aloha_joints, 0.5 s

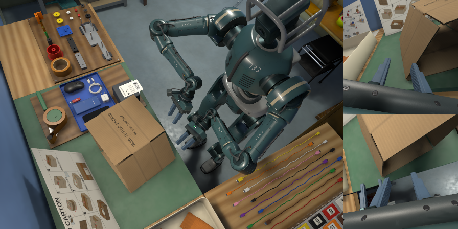R joints 83 26 -102 122 46 -77 111, 414 -22 174, 48 16 -86, -8 -97 -22, 44. L joints 58 23 -116 114 -16 -108 83, 427 102 110, 92 20 -33, 0 -85 -53, 44. Torso joints 470. Base. Camera 809 440 1268, -32 -38 -87, -87 48 11
[1.019, 0.405, -2.016, 1.988, -0.284, -1.889, 1.456, 0.40, 1.445, 0.461, -1.776, 2.135, 0.797, -1.346, 1.945, 0.40, 0.470, 0.000, 0.000, 0.000]

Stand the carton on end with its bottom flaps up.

[1.018, 0.404, -2.016, 1.986, -0.284, -1.889, 1.457, 0.40, 1.169, 0.686, -2.038, 2.210, -0.218, -1.316, 2.363, 0.40, 0.470, 0.000, 0.000, 0.000]
